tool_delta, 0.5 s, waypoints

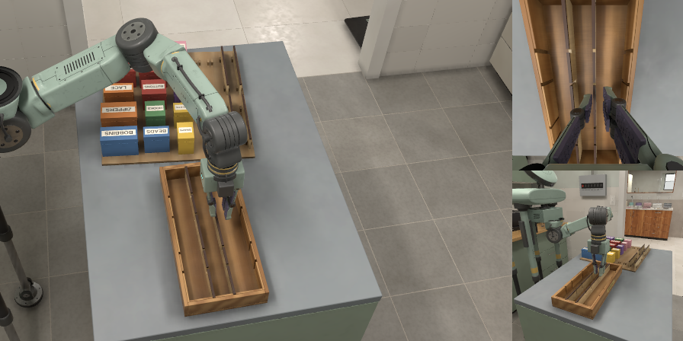R 15 1173 874, 0 100 0, 97 0 22, 18. Base. Camera 2136, 6 76 64, 100 -8 0

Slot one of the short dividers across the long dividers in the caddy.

R689566481500500507500 B500500500
